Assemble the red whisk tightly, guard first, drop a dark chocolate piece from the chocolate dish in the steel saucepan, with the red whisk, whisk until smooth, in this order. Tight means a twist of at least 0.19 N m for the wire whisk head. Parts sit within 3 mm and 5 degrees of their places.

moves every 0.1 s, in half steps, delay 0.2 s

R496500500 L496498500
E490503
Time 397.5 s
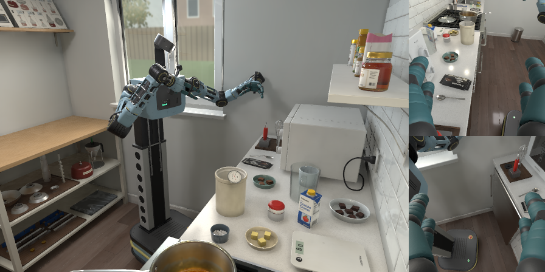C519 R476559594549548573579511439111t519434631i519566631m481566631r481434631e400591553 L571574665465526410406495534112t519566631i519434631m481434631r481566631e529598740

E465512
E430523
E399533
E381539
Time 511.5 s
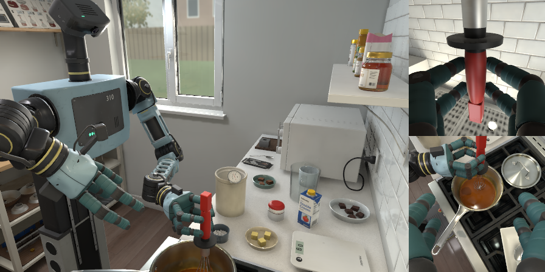C519 R458568362556574537555500417099t519442631i519558631m481558631r481442631e363568347 L496600390567500425575501567018t519516630i519481630m481482631r481516631e462606507

L413498443
L447496406
L503498398
L549498409
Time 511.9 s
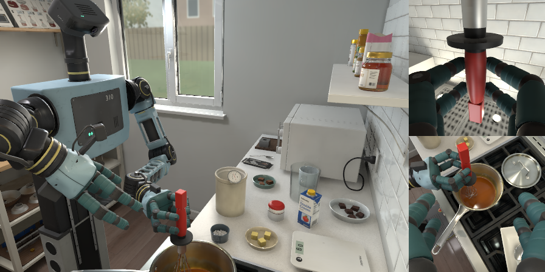C519 R458568361556574537555500417099t519442631i519558631m481558631r481442631e363568347 L482600382567499426574500567018t519516630i519481630m481482631r481516631e455608501

L589496451
L608496499e554478497
L596496554
L569496593
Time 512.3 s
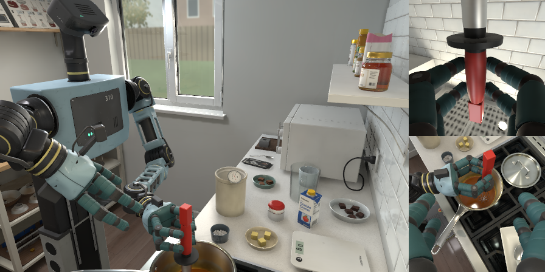C519 R458568361556574537555500417099t519442631i519558631m481558631r481442631e363568347 L492600374567499426574501567018t519516630i519481630m481482631r481516631e457604492

L516496611
L467498608
L420498576
L392498537
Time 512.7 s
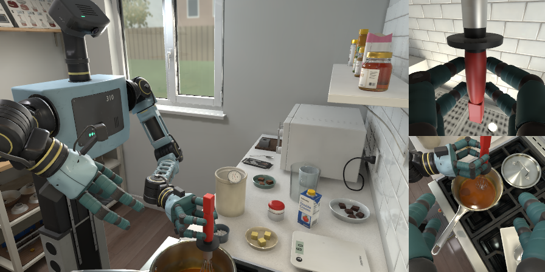C519 R458568361556574537555500417099t519442631i519558631m481558631r481442631e363569347 L498600388567500426574501567018t519516630i519481630m481482631r481516631e462606506

L390498482
L407498437
L450498403e472488400
L497496391
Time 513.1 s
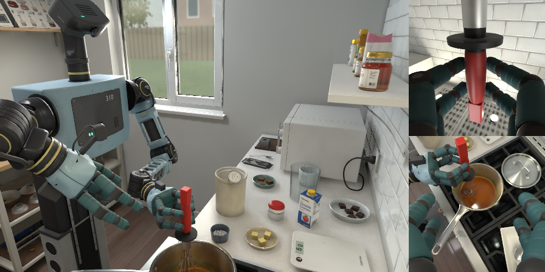C519 R458568361556574537555500417099t519442631i519558631m481558631r481442631e363568347 L483600389567500426574500567018t519516630i519481630m481482631r481516631e455609506

L548496405
L586496435
L607496485
L608496533
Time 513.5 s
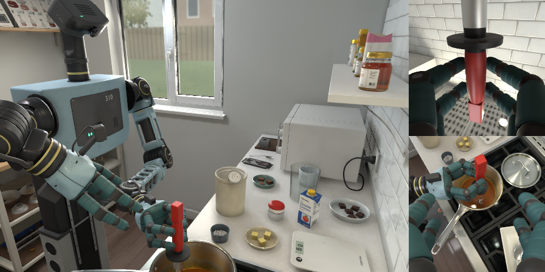C519 R458568361556574537555500417099t519442631i519558631m481558631r481442631e363568347 L486600373567499426574501567018t519516630i519481630m481482631r481516631e455605491

L584496579
L547496609
L495498616
L449498606
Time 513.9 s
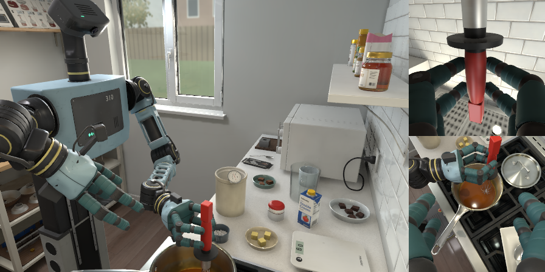C519 R458568361556574537555500417099t519442631i519558631m481558631r481442631e363568347 L500600381567500426574501567018t519516630i519481630m481482631r481516631e461605499

L410498571e470522561
L387498528
L389498477
L405498433
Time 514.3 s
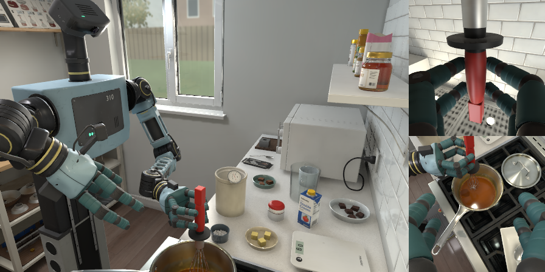C519 R458568362556574537555500417099t519442631i519558631m481558631r481442631e363569347 L490600394567500426574500567018t519516630i519481630m481482631r481516631e458608511

L446496402
L487496388
L537496399
L577496423
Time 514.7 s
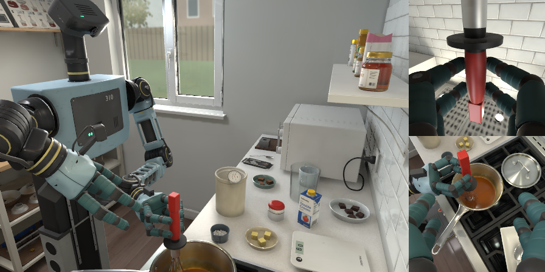C519 R458568361556574537555500417099t519442631i519558631m481558631r481442631e363568347 L480600381567499426574500567018t519516630i519481630m481482631r481516631e452608498

L605496467
L615496509t499471484i501542471m501543469r501461475
L602498558e556496553
L576498594i501542471m501543469r501461475
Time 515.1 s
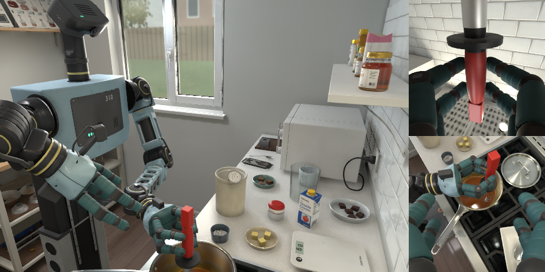C519 R458568361556574537555500417099t519442631i519558631m481558631r481442631e363568347 L493600372567499426574501567018t519516630i519481630m481482631r481516631e456604490

L529498617i501542471m501543469r501461476
L489498618
L475496589
hold
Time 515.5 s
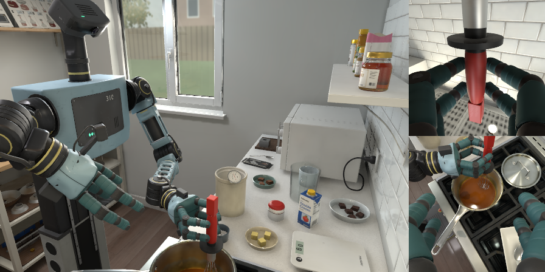C519 R458568361556574537555500417099t519442631i519558631m481558631r481442631e363568347 L501600387567500426574501567018t518516630i519481630m481482631r481516631e462606505

hold
hold
hold
hold
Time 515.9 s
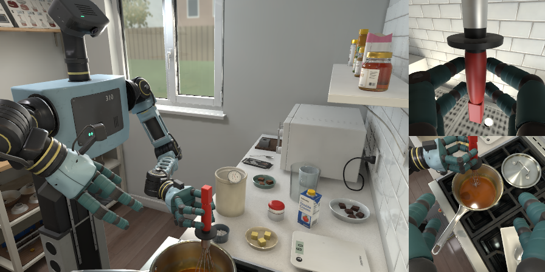C519 R458568361556574537555500417099t519442631i519558631m481558631r481442631e363568347 L499600393567500426574501567018t518516630i519481630m481482631r481516631e461607510

hold
Le519490500
Le534482499
L491500505e534482501
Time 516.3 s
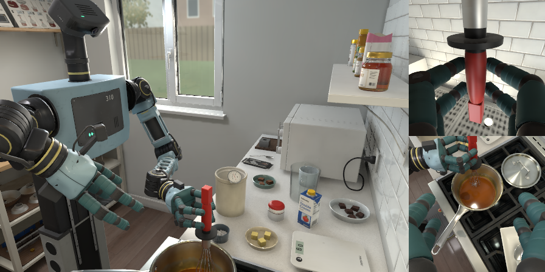C519 R458568361556574537555500417099t519442631i519558631m481558631r481442631e363568347 L499600393567499426574501567018t518516630i519481630m481482631r481516631e461607510

L460500518502500499500e508498512
L424500526
L393498509
L387496477
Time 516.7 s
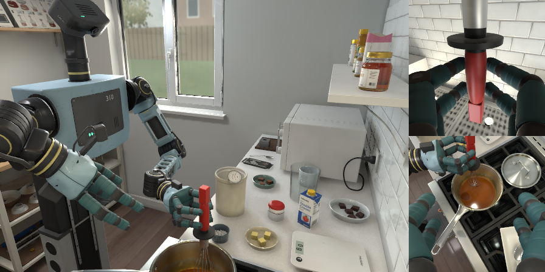C519 R458568361556574537555500417099t519442631i519558631m481558631r481442631e363568347 L492600395567500426574500567018t518516630i519481630m481482631r481516631e464606512

L403496434
L433498402
L478498385
L521498387
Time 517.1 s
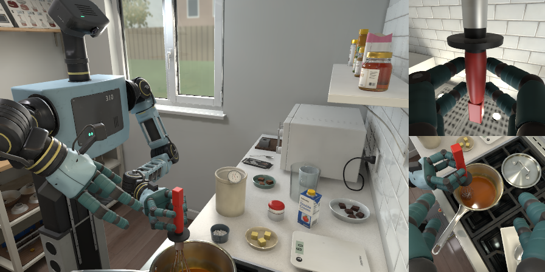C519 R458568361556574537555500417099t519442631i519558631m481558631r481442631e363568347 L479600385567499426574499567018t518516630i519482630m481482631r481516631e456608503

L564498409
L596496440
L614496487e553470488
L616498530
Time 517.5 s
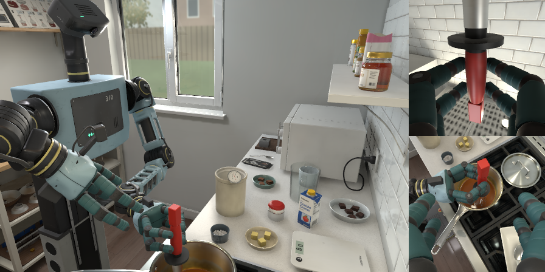C519 R458568361556574537555500417099t519442631i519558631m481558631r481442631e363568347 L488600371567499426574499567018t518516630i519482630m481483631r481516631e456603489

L599496574
L569496603
L522496619
L475496620
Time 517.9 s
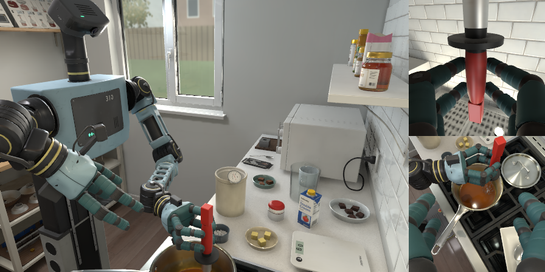C519 R458568361556574537555500417099t519442631i519558631m481558631r481442631e363568347 L501600378567500426574500567018t518516630i519482630m481483631r481516631e464602496

L432496599
L401498569
L383498523
L383498479e450518466
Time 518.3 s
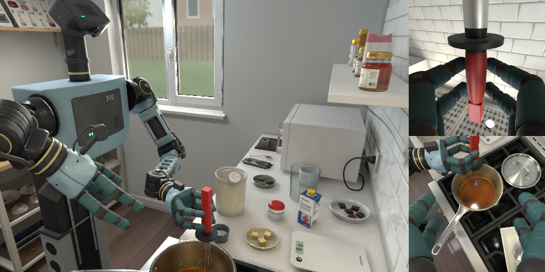C519 R458568361556574537555500417099t519442631i519558631m481558631r481442631e363569347 L495600394567500425575500567018t518516630i519482630m481483631r481516631e463606512

L402498434
L432498405
L475498388
L519496388
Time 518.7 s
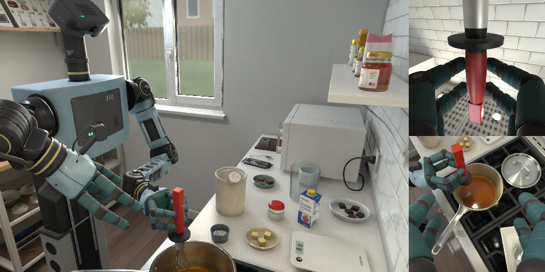C519 R458568361556574537555500417099t519442631i519558631m481558631r481442631e363568347 L479600385567500426574500567018t518516630i519482630m481483631r481516631e456608503

L564496409
L595496436t500470483i501540473m501543470r501461475
L614498482
L615498527
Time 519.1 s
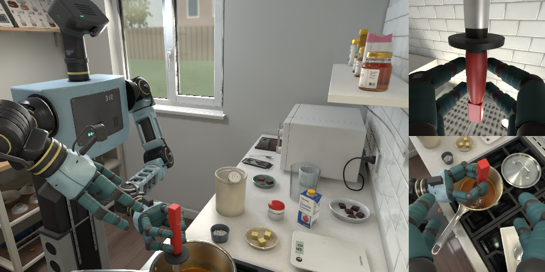C519 R458568361556574537555500417099t519442631i519558631m481558631r481442631e363568347 L488600371567499426574499567018t518516630i519482630m481483631r481516631e456603489

L597496573
L567496604e547510596
L524496621
L479496619
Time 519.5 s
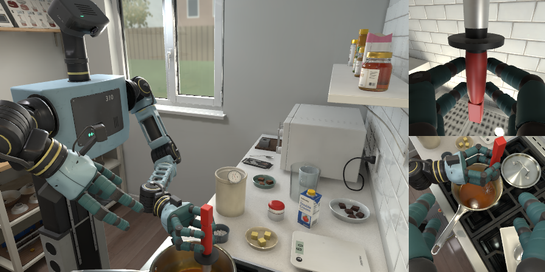C519 R458568361556574537555500417099t519442631i519558631m481558631r481442631e363568347 L501600378567500426574500567018t518516630i519482630m481483631r481516631e463603496

L434498598
L401498569
L384498525
L382498481
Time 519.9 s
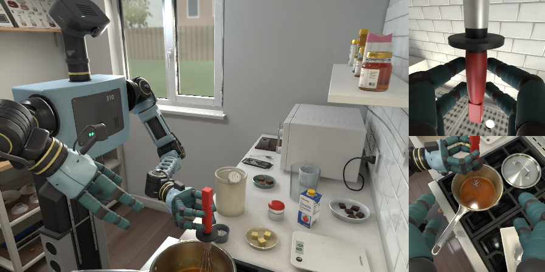C519 R458568361556574537555500417099t519442631i519558631m481558631r481442631e363569347 L495600394567500425575500567018t518516630i519482630m481483631r481516631e463606511

L400498437
L430498406
L473498389
L517496389e499466391
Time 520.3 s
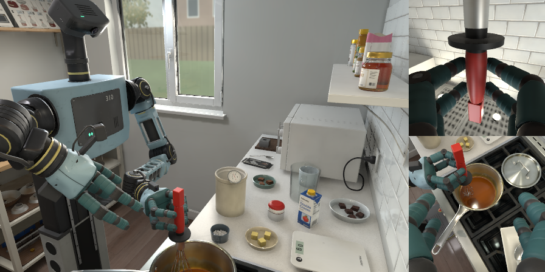C519 R458568361556574537555500417099t519442631i519558631m481558631r481442631e363568347 L479600388567500426574500567018t518516630i519482630m481483631r481516631e454609504

L561496407
L595496436
L614496482
L617498526
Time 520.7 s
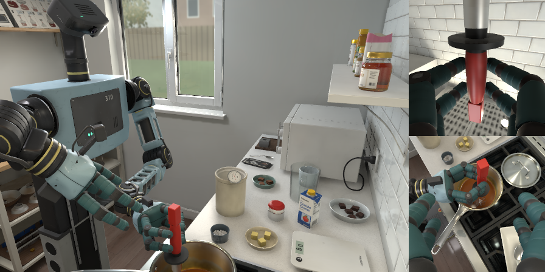C519 R458568361556574537555500417099t519442631i519558631m481558631r481442631e363568347 L485600372567499426574500567018t518516630i519482630m481483631r481516631e455604489

L598496570
L568496601
L523496619
L489496618e511518608
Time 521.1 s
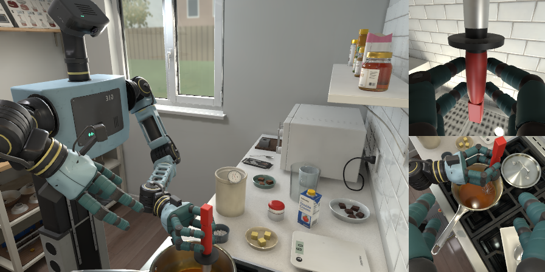C519 R458568361556574537555500417099t519442631i519558631m481558631r481442631e363568347 L501600378567500426574500567018t518516630i519482630m481483631r481516631e462603496

L478496586
L483498550
L492498520
hold
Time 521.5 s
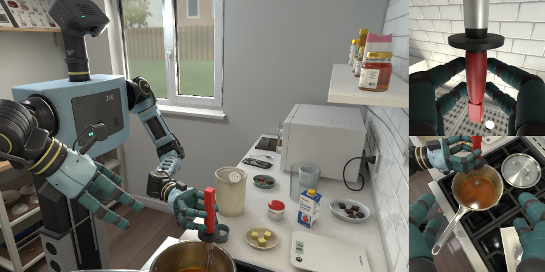C519 R458568362556574537555500417099t519442631i519558631m481558631r481442631e363569347 L500600393567500426574500567018t518516630i519482630m481483631r481516631e464605510

hold
hold
L460498520
L420498527
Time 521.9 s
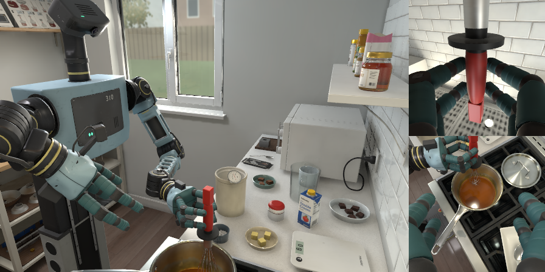C519 R458568361556574537555500417099t519442631i519558631m481558631r481442631e363568347 L500600393567500426574500567018t518516630i519482630m481483631r481516631e464606511

L390500512
L382498483
L398498442
L425496409
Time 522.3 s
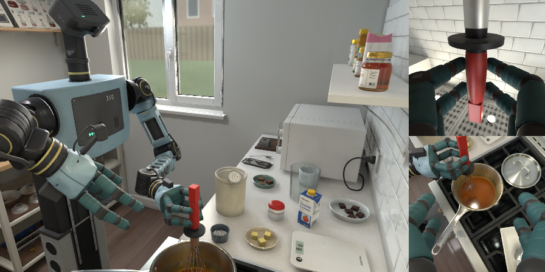C519 R458568362556574537555500417099t519442631i519558631m481558631r481442631e363568347 L484600394567500426574500567018t518516630i519482630m481483631r481516631e457608511

L468496388
L511498384e506466388
L558496402500502500500e532456407
L591496431e548456435
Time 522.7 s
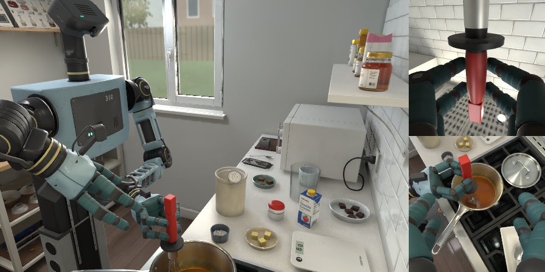C519 R458568361556574537555500417099t519442631i519558631m481558631r481442631e363568347 L479600379567499426574500567018t518516630i519482630m481483631r481516631e452607495

L612496477t501470483r500460474
L618498519
L603496566
L576496599
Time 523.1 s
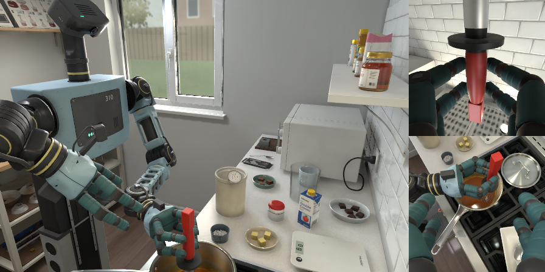C519 R458568361556574537555500417099t519442631i519558631m481558631r481442631e363568347 L494600371567500426574500567018t519516630i519482630m481483631r481516631e460602489

L532496618
L489496622
L441498605
L406498576e469522565
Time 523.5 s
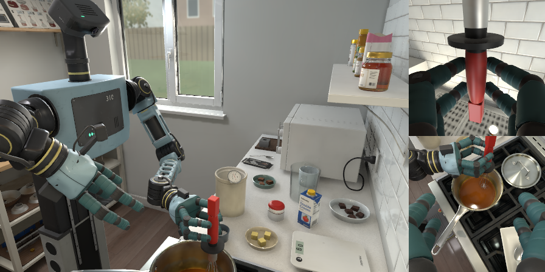C519 R458568361556574537555500417099t519442631i519558631m481558631r481442631e363569347 L502600387566500425575500566018t519516630i519482630m481483631r481516631e465604505

L384498533
L380498490
L397498444
L423498410
